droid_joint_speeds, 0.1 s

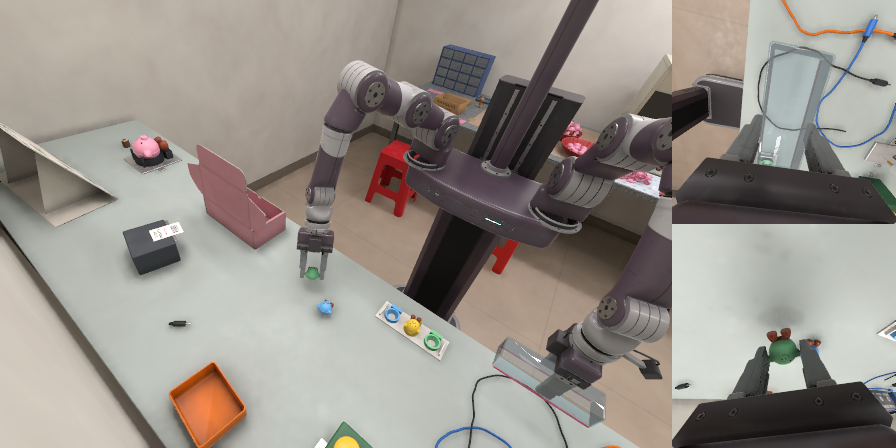R joints 20 61 -3 112 -77 -22 24, 492 -258 65, 35 26 -90, -57 82 1, 43. L joints 18 30 22 99 0 28 -107, 429 304 152, 0 0 -100, 100 2 0, 58. Torso joints 770. Base. Camera 941 71 739, -64 -40 -66, -60 79 12

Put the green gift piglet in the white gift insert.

[-0.61, -0.40, 0.02, 0.34, 0.36, 0.53, 0.37, 0.57, 0.00, 0.02, -0.01, -0.02, 0.00, 0.01, -0.01, 0.49, -0.001, 0.000, 0.000, 0.00]
